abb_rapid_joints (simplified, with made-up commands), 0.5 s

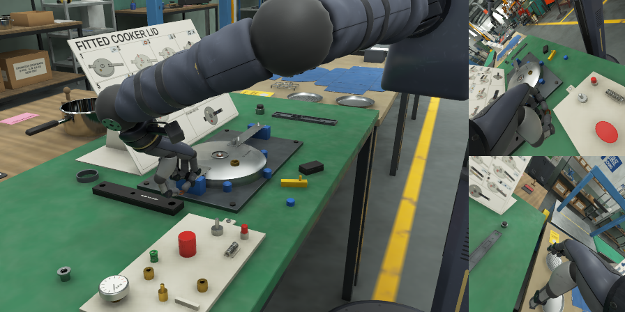R joints 92 102 -83 124 -100 64 -155, 417 -437 254, 0 0 -100, 100 0 0, 96, tips 15 -12 123, 21 106 124, 4 106 125, -13 107 122, -28 104 102. L joints 62 88 -86 86 129 -73 -108, 363 479 69, -1 0 -100, 3 100 0, 3, tips 17 -33 107, 19 -58 108, 6 -44 66, -10 -42 59, -22 -41 54. Torso joints 755. Camera -138 1005 457, 53 -75 -39, -82 -58 -1
T_ROB_R: MoveAbsJ [92.0,101.8,-83.1,124.3,-100.4,63.6,-154.6], v10, fine, tool0;
T_ROB_R: g_MoveTo 96.0;
T_ROB_R: Set_thumb [14.9,-12.0,123.1];
T_ROB_R: Set_index [21.1,105.6,124.2];
T_ROB_R: Set_middle [3.9,106.3,125.3];
T_ROB_R: Set_ring [-12.5,106.7,121.6];
T_ROB_R: Set_little [-28.2,104.4,102.2];
T_ROB_L: MoveAbsJ [62.3,87.5,-86.5,85.9,129.3,-73.4,-107.6], v10, fine, tool0;
T_ROB_L: g_MoveTo 3.2;
T_ROB_L: Set_thumb [17.4,-33.0,106.7];
T_ROB_L: Set_index [18.6,-58.4,107.8];
T_ROB_L: Set_middle [6.2,-44.2,66.4];
T_ROB_L: Set_ring [-10.3,-41.8,58.9];
T_ROB_L: Set_little [-21.5,-40.8,53.7];
Set_torso [755.4];

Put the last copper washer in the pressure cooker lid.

T_ROB_R: MoveAbsJ [91.9,101.7,-83.2,124.3,-100.5,63.5,-154.6], v10, fine, tool0;
T_ROB_L: MoveAbsJ [70.9,81.5,-92.9,94.7,125.2,-57.4,-82.6], v300, fine, tool0;
T_ROB_L: g_MoveTo 0.0;
T_ROB_L: Set_thumb [18.4,-38.1,103.7];
T_ROB_L: Set_index [19.6,-52.9,105.4];
T_ROB_L: Set_middle [6.2,-45.2,63.5];
T_ROB_L: Set_ring [-10.4,-43.2,56.2];
T_ROB_L: Set_little [-21.8,-42.0,51.5];
